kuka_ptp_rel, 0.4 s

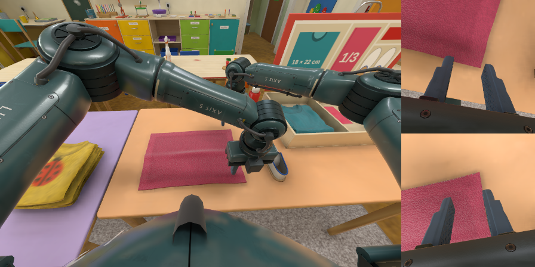R joints 91 27 -96 75 -88 85 -131, 551 -140 62, 1 0 -100, 0 -100 0, 37. L joints 106 -12 -107 92 -80 71 -77, 334 -137 62, 10 0 -100, 3 -100 0, 37. Torso joints 256. Base. Head -3 45. Camera 110 -4 446, 71 -4 -71, -5 -100 0

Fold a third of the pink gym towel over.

R: PTP_REL {A1 -0.45, A2 -0.24, A3 -0.15, A4 -0.17, A5 -0.27, A6 -0.42, A7 -0.49}
L: PTP_REL {A1 -0.71, A2 -0.69, A3 -0.52, A4 -0.86, A5 -0.47, A6 -0.35, A7 -0.90}
